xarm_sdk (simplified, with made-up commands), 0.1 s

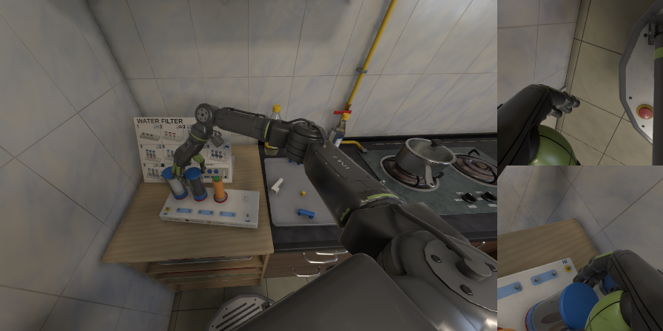R 543 -21 999, 0 -1 -100, -12 99 -1, 54, tips 15 12 125, 24 81 126, 6 81 126, -10 40 66, -22 39 60. L 28 257 487, -76 -24 -61, -39 -59 71, 96, tips 15 12 123, 21 -106 124, 4 -106 125, -13 -107 122, -28 -104 102. Base. Head -25 45. Camera 97 -33 1446, 64 -30 -71, -42 -91 0
right.set_servo_cartesian([543.4, -20.7, 999.3, -179.3, -0.2, -173.4])
right.set_gripper_position(479)
right.move_thumb(15.1, 11.7, 124.7)
right.move_index(23.9, 81.0, 125.8)
right.move_middle(5.8, 80.6, 125.8)
right.move_ring(-9.8, 40.0, 66.0)
right.move_little(-21.6, 39.2, 59.8)
left.set_servo_cartesian([27.9, 257.3, 486.8, 130.4, 20.6, -55.9])
left.set_gripper_position(850)
left.move_thumb(15.0, 12.1, 123.1)
left.move_index(21.1, -105.7, 124.2)
left.move_middle(4.0, -106.2, 125.3)
left.move_ring(-12.5, -106.9, 121.5)
left.move_little(-28.1, -104.4, 102.2)
base.move(0.0, 0.0, 0.0)
head.move(-25.0, 45.0)

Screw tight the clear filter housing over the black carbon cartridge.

right.set_servo_cartesian([543.7, -19.9, 999.2, -179.0, 0.2, -184.9])
right.set_gripper_position(440)
right.move_thumb(15.1, 10.7, 124.7)
right.move_index(23.9, 76.0, 125.8)
right.move_middle(5.8, 74.6, 125.9)
right.move_ring(-9.8, 40.3, 65.9)
right.move_little(-21.4, 39.2, 59.9)
left.set_servo_cartesian([27.9, 257.2, 486.9, 130.4, 20.7, -55.8])
base.move(0.0, 0.1, 0.0)
head.move(-24.9, 45.0)
